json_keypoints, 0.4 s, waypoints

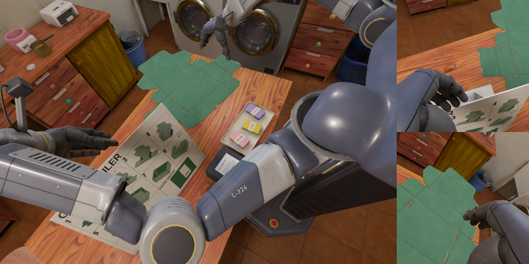R 493 2 1101, 0 0 -100, 100 0 0, 96, tips 15 -12 123, 21 106 124, 4 106 125, -13 107 122, -28 104 102. L 462 466 1154, -37 -60 -71, -86 -5 50, 47, tips 15 -16 124, 21 -78 125, 4 -78 125, -12 -78 122, -28 -80 110. Base. Camera 121 453 1550, 39 -31 -87, -75 -65 -10
{"right": {"points": [493.2, 1.7, 1221.3, 435.0, 1.6, 1101.4, 551.0, 1.5, 1101.2], "thumb": [14.9, -12.0, 123.1], "index": [21.1, 105.6, 124.2], "middle": [3.9, 106.3, 125.3], "ring": [-12.6, 106.7, 121.6], "little": [-28.2, 104.4, 102.2]}, "left": {"points": [506.5, 538.2, 1238.9, 432.9, 464.2, 1170.8, 490.5, 467.7, 1137.5], "thumb": [15.3, -16.3, 124.1], "index": [21.0, -77.6, 125.4], "middle": [4.1, -78.0, 125.3], "ring": [-12.4, -78.4, 121.7], "little": [-27.5, -80.2, 109.5]}, "base": [0.0, 0.0, 0.000]}

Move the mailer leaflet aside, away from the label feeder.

{"right": {"points": [494.2, 2.2, 1220.9, 435.8, 2.0, 1101.1, 551.8, 1.9, 1100.8]}, "left": {"points": [525.8, 558.3, 1191.3, 458.1, 484.7, 1119.8, 503.8, 487.4, 1093.3], "thumb": [15.4, -22.5, 124.2], "index": [20.9, -68.9, 125.5], "middle": [4.1, -69.3, 125.3], "ring": [-12.4, -69.8, 121.7], "little": [-27.6, -73.1, 109.5]}, "base": [-0.3, -0.2, 0.000]}
